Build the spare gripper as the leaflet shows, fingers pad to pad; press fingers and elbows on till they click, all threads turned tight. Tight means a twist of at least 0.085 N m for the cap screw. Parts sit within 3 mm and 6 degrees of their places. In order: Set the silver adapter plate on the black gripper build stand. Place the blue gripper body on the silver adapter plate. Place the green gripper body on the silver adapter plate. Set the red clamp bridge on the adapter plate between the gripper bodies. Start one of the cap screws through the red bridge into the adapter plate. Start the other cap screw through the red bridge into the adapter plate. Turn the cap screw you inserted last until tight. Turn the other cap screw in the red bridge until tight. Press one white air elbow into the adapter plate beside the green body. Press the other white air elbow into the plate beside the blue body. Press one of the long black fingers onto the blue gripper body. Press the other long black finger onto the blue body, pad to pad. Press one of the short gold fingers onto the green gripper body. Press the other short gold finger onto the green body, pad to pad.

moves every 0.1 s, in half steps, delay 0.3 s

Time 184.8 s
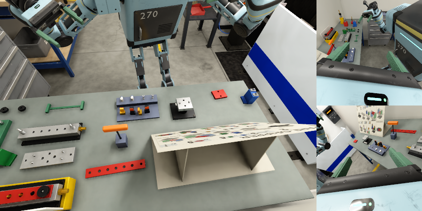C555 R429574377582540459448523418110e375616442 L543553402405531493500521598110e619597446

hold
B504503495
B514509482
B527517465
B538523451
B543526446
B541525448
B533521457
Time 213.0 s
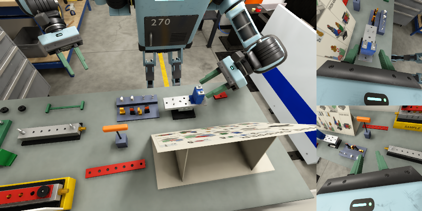C555 R438591345542568440418500443037e374558444 L550606345426566486482501598059e625611407

R413532432509528505500 L584472544500464500500e562494578
R412532431507528504500 L584472544501464501500
R413534429507530504500 L584474544501464501500
R414534431510530504500 L586474545501462501500
R416532432510528504500 L587474544500462503500
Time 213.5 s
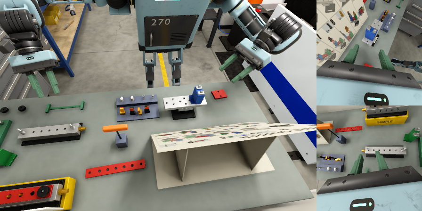C555 R415600326523574437406501466037e375564434 L572598356433565464453501588059e642609424

R414532431509528502500 L587474544499464501500e543468598
R416532432509528502500e528530433 L584474544500466500500e529476591
R417530433509528502500 L580476543500466500500e512490579
R423522439506526503500 L571478538500470500500e500506559
R438524449506522503500 L560484530500476500500
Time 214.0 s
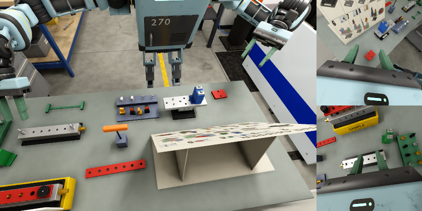C555 R392609307506580440400501492037e379574418 L595591368449564443426500567059e657602449

R453516463504516501500 L543488520500482500500
R469510475503512500500 L530494514501488501500
R481504485 L516496509501494501500
R494500495500502503500 L506498503500498500500
hold
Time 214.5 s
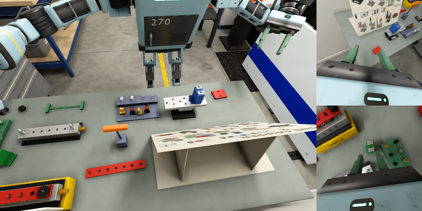C555 R375616294495584446401501511037e389579401 L611587376463564432412500548059e658603464

hold
R499500499
hold
hold
hold
R501516490
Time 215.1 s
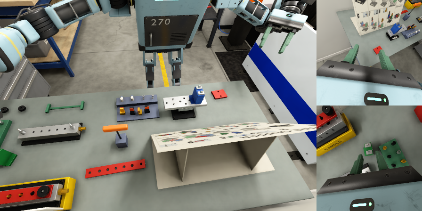C555 R373616293493584446401500513037e391579398 L613586377464564432411500546059e657604464

R500534479
R499546475
R499544475
R499542477
R499540480
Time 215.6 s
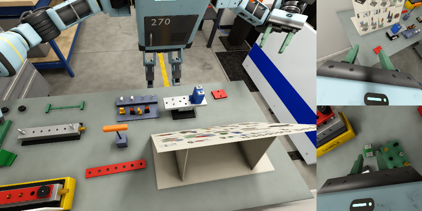C555 R373621290493584446401500513037e393580396 L613586377464564432411500546059e657604464

R498532485
R498522487
R498510493
hold
hold
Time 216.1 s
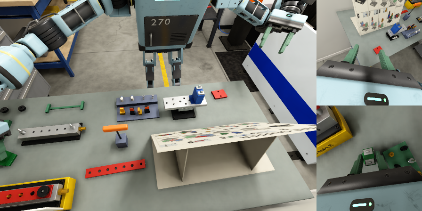C555 R373631285493584446401500513037e401583388 L613586377464564432411500546059e657604464

R500500500500500500463
hold
hold
hold
hold
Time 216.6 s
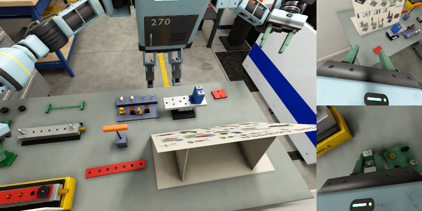C555 R373632284493584446401500513027e402583387 L613586377464564432411500546059e657604464

hold
R501478501
R509454502
R529444513499498499500
R554450524
R574454532500496500500
R588454537501494499500
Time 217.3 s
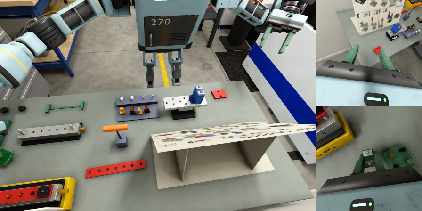C555 R374626284493584446401500513026e401582388 L613586377464564432411500546059e657604464

R595458541501494499500
R598460540500494500500
R600466542500494500500
R600470542500494497500
R600474542500494497500
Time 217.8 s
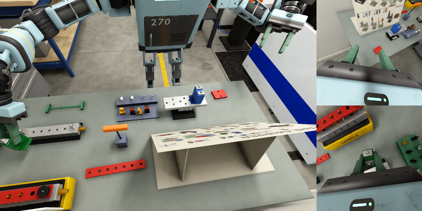C555 R396614294495584446400500509026e390580399 L613586377464564432411500546059e657604464

R603476542501494499500
R603478542500494500500
R601480540500494500500
R588484537500494500500
R575488530500494500500e512498484
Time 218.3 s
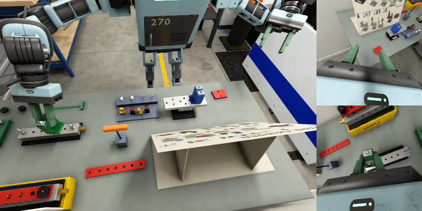C555 R423607305498584446400500503026e388579402 L613586377464564432411500546059e657604464

R555492523e509496487
R539494516501498499500
R539496516501498499500
R551492522499496499500
R572492530499496499500
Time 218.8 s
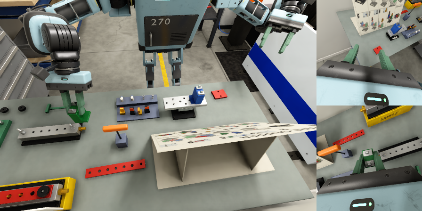C555 R443604314500584446400500499026e391579398 L613586377464564432411500546059e657604464

R590490538500494500500
R600492542500494500500
R603494542500494500500
R604496543500494500500e557504449
R603500544500494500500e561502450
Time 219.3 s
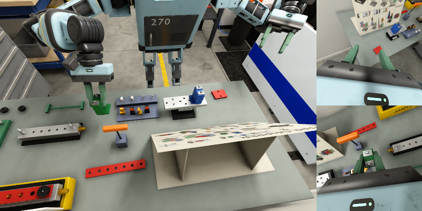C555 R461602321503584445400500495026e396580392 L613586377464564432411500546059e657604464

R603504544500494500500e570506453
R603508544500494500500
R601514543501494499500e576502458
R597520542501494499500e572490462
R585518537500494500500e565486470
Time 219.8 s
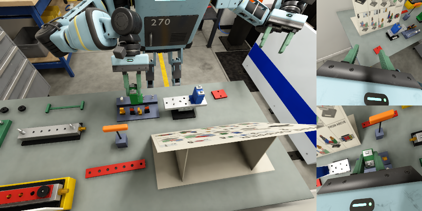C555 R489602333506584446401500490026e412582379 L613586377465564432411500546059e657604464

R571514532500494500500e556478477
R549510523e539482484
R530506514500498500500e528494490
R516504506e515502495
R506500503e504500498
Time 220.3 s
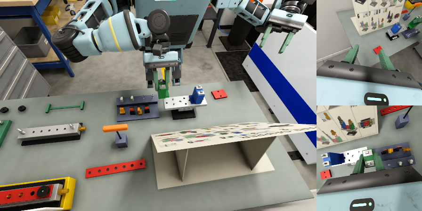C555 R512607343508584446401500485026e431580369 L613586377464564432411500546059e657604464

hold
hold
hold
R516502488
R533506476
R541508472500498500500
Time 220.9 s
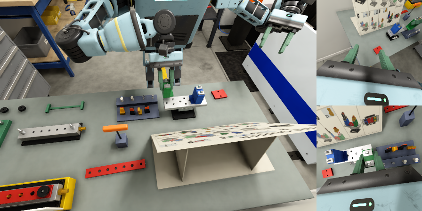C555 R514608344509584446401500484026e435579368 L613586377464564432411500546059e657604464

R536508476
R522512485
R511514494
R501510499
R500502500
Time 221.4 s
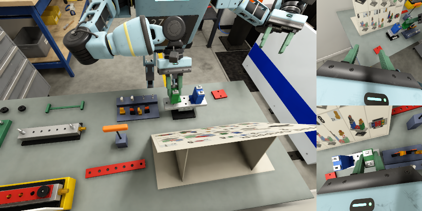C555 R523610338509584447401500484026e441580366 L613586377464564432411500546059e657604464

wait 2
R500504500
R499508501499498501500
R499514501
R497518500
R500500500
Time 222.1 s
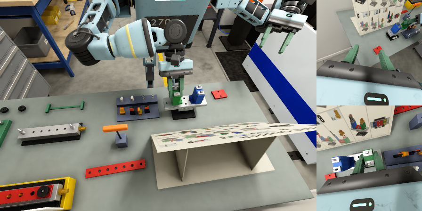C555 R523611338509584446401500484026e443581366 L613586377464564432411500546059e657604464

hold
hold
R500498500499500499500
hold
R501500499
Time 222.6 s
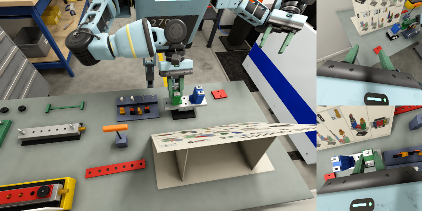C555 R523611338509584446401499483026e443581366 L613586377464564432411500546059e657604464

R501506499
R500510500
R500514500
R501500499
R504494498
hold
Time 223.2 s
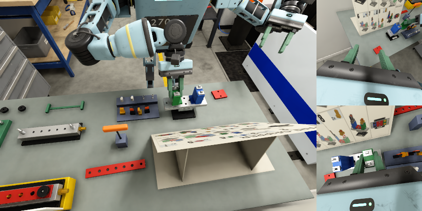C555 R523611338509583445401500483026e442581366 L613586377464564432411500546059e657604464

hold
hold
hold
R501502499
R501504499
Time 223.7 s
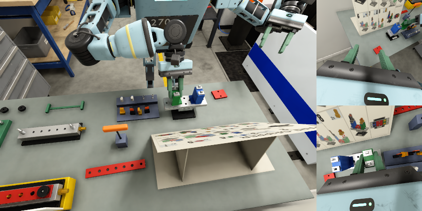C555 R523611338509584446401500483026e443581366 L613586377464564432411500546059e657604464

R501506499
R503506497
hold
R504506498
R504506501
hold
R503506503
R500504503
hold
R499504499
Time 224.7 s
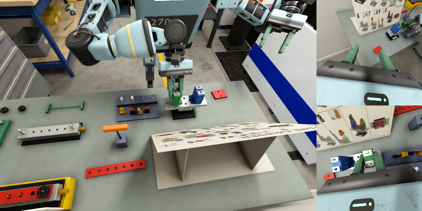C555 R523611338509583445401499483026e443581366 L612586377464564432411500546059e657604464

R500504497
R501504496
R504502496
hold
R506502497
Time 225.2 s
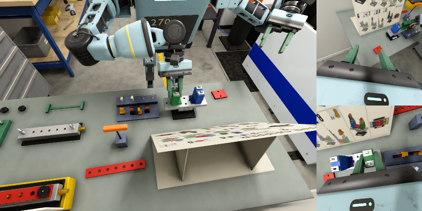C555 R523612338509584446401500483026e442582367 L613586377464564432411500546059e657604464

R504502498
R504504498
hold
hold
hold
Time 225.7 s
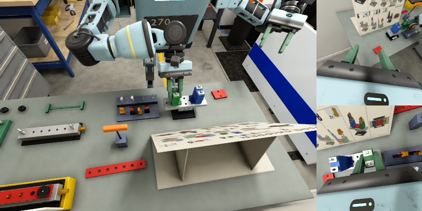C555 R523612338508584446401499483026e443582366 L612586377464564432411500546059e657604464

R504502498
R504506498
R504510498
R504512498
R504518498
R501500499500500500500
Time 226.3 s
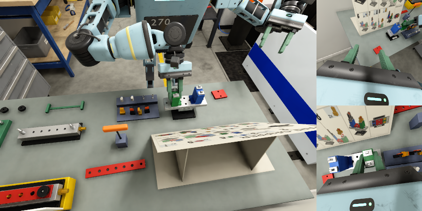C555 R523613338509584446401499483026e442582367 L612586377464564432411500546059e657604464

hold
hold
hold
hold
R501500499500500500513
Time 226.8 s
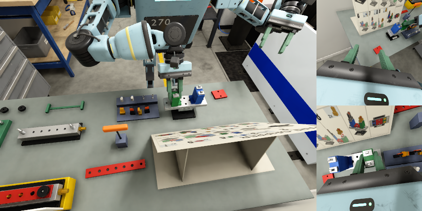C555 R523613338509584446401500483026e442582367 L613586377464564432411500546059e657604464

hold
hold
hold
R497492506 L494506497501504499503
R497472516 L483522495507512495500
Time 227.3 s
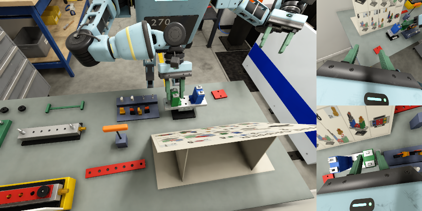C555 R523613338509584446401500483039e442582367 L613586377464564432411500546059e657604464

R488456516497498500520 L470538492514520491500
R472452507496492499500 L460554488519530488500
R453456492496488499500 L454564485522536485500e509474451
R435464479493482499500 L447572484522538482500e486518420
R426470471491480498500 L443576483522542479500e471536401
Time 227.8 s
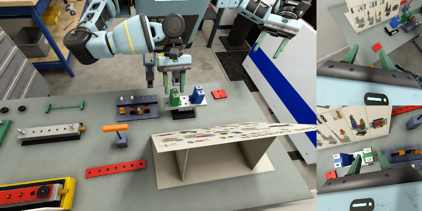C555 R521607340510583445402499482054e441580366 L608592375460570441417500556062e659600463

R426474474491482498500 L441580482521546473500
R435478482493484496500 L441580482520548472500
R451484491494488497500 L445576483517544472500
R464490495496492499500 L452568484513540474500e459512426
R463490496496492499500 L464556486509532475500e472496442
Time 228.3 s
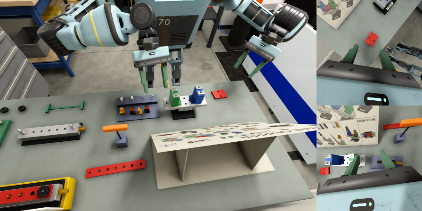C555 R503598335520579441406499467059e421576373 L593612371460588473445500584062e655602442

R450488498497490497500 L473544489506524481500e477496457
R434484502496488496500 L480530493504518487500e483498471
R424480507493486496500 L487520496502512491500e491496481
R432484509494488497500 L494510497e497496492
R450488511497490497500
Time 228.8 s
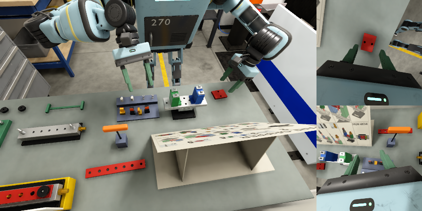C555 R491594334528576441409500458059e406576382 L583627367474596493474500596062e645605423

R464492510497492497500
R467494510497494497500
R450490519497490497500
R431486532494486497500
R422484548491484495500
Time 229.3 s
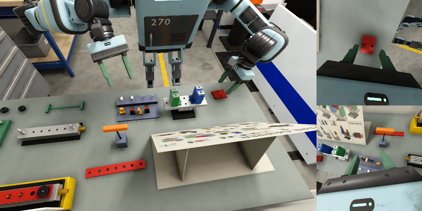C555 R476591337535572440414500449059e390573399 L582629366476597494477500597062e644604421

R422486559493482493500
R434488559494482495500
R447490549496486496500
R463496534497490497500
R477498522497494497500
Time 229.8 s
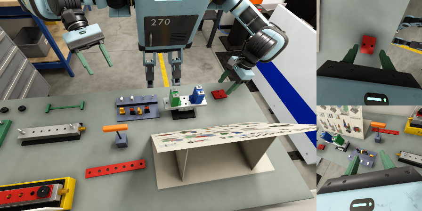C555 R458587348546567441422499438059e376566427 L581629366476597494477500597062e644604421

R491500510
R497500503
hold
hold
L498516496
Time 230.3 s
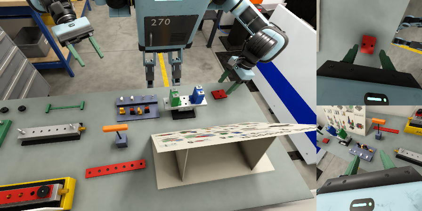C555 R451586355552564443426499433059e374560446 L582629366476597494477500597062e644604421

L495532493
L494540495500498500500
L493540496
L491530498
L493520499
L497510500
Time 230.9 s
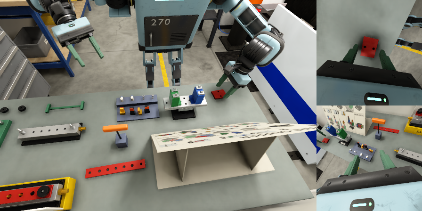C555 R451586355551564443426499433059e374560446 L581635365477597494476500597062e643606422

L500504500
hold
L501500499500500500460
L501500499500500500460
L500500500500500500460
L500500500500500500460
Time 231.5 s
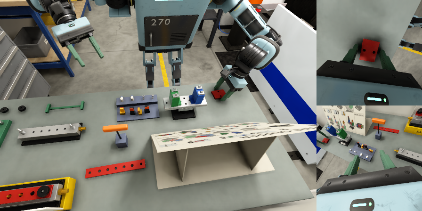C555 R451586355551564443426499433059e374560446 L579639365476597494476500597062e642608422

L500500500500500500490
L500500500500500500490
L500500500500500500490
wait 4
L500478500
L496456499
L487440494
L475432488500502500500e489466458
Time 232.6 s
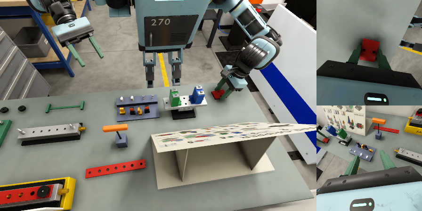C555 R451586355551564443426499433059e374560446 L579639365476597494476500597045e642608422

Re500508497 L465422482e492440444
L456416477500504500500e484428437
L446418473e474428436
L440424470500504500500e467426438
L445438472e465436447
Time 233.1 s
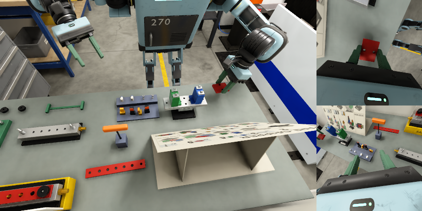C555 R451586355551564443426499433059e374561446 L575623362477597494477500597045e640600413

L451448474500502500500e462454455
L461462481e466472466
L470474486499502501500e476474479
R500498500 L472478486499502501500e484466482
L469478483e478468480
